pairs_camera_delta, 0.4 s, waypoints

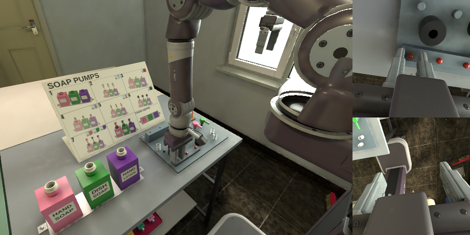R 372 -289 748, -4 83 56, 73 -35 58, 94. L 4 148 663, -5 83 55, 73 -35 58, 24. Base. Camera 519, 5 -83 -55

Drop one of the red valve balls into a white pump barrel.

R: position x=+0 y=+0 z=+0 | L: position x=+0 y=+4 z=+3 rotation rx=+0.1 ry=-0.1 rz=+0.1 | base forward=+0 left=+0 turn_left=+0.0
